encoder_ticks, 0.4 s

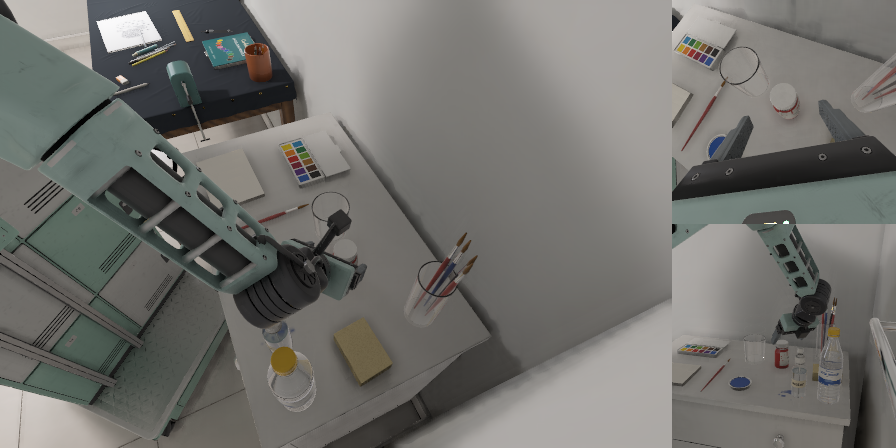R joints -17 53 -9 91 -109 -49 -127, 786 130 124, 7 65 -75, 99 -10 0, 92. Torso joints 737. Camera 888 -150 646, -20 55 -81, 94 35 1
1858,2648,1948,3079,806,1487,604,92,737

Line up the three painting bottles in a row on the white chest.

1840,2725,1974,3032,845,1531,583,92,738
